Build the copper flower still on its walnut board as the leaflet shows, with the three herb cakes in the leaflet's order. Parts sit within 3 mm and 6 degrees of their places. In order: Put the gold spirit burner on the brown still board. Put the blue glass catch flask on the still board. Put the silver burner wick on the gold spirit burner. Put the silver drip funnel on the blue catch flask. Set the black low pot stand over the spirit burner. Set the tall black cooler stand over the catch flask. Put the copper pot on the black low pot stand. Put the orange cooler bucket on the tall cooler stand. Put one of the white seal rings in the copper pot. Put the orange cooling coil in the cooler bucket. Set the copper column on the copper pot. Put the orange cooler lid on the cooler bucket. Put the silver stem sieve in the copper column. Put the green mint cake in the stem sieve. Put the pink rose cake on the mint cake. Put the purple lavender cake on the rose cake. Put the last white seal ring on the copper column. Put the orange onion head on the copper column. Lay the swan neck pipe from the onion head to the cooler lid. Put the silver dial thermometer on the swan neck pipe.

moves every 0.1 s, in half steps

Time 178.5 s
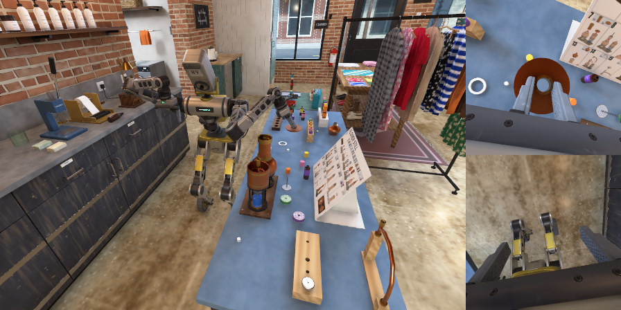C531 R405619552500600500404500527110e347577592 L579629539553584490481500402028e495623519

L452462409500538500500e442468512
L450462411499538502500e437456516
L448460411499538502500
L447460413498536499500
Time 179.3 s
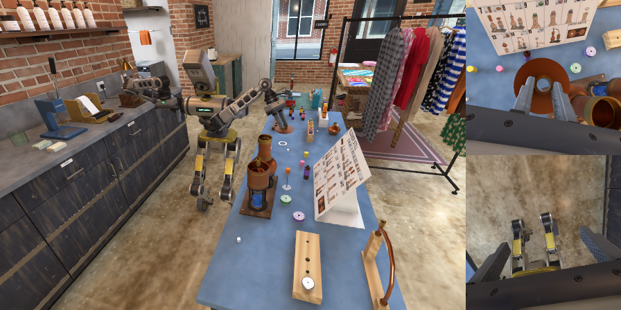C531 R405619552500600500404500527110e347578592 L555612500539585463431501428028e477610525

L440464420499538502500
L437462421498538499500
L436464423498538499500
L435466424499538502500
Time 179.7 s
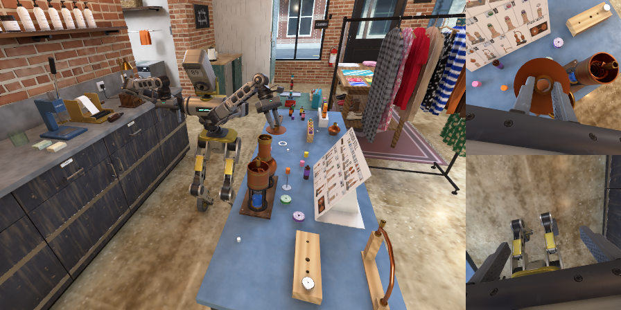C531 R405619552500600500404500526110e347578592 L541604482527585454413501451028e475604528

L432468425499536502500
L430472428497536501500
L429476430498538499500
L427480432500538500500
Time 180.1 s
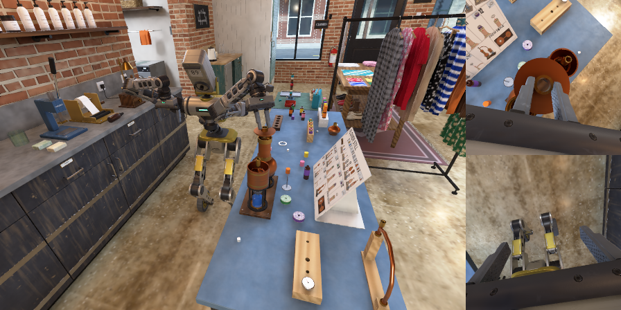C531 R405619552500600500404500527110e347578592 L526597466512585448403501478028e476598529

L425490432499538502500
L423508438497536501500
L426526445497534501500
L445544460499526502500
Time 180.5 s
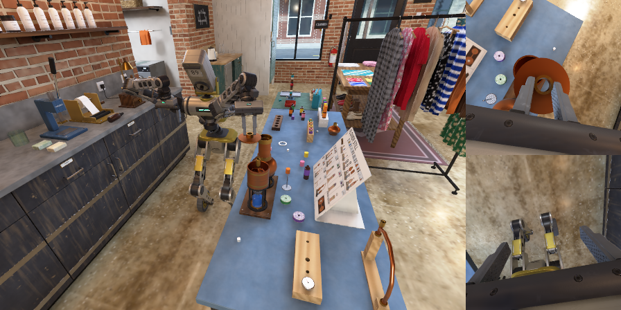C531 R405619552500600500404500527110e347578592 L509599452497585447400500505028e477596529

L469554478499514502500
L485548490500506500500e486538496
L495534497e491532496
L500518500500500500500e498516496
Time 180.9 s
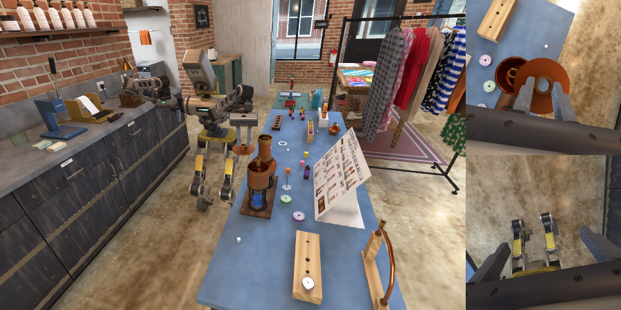C531 R405619552500600500404500526110e347577592 L504609449494585447401500512028e474603528

hold
hold
hold
L513500494
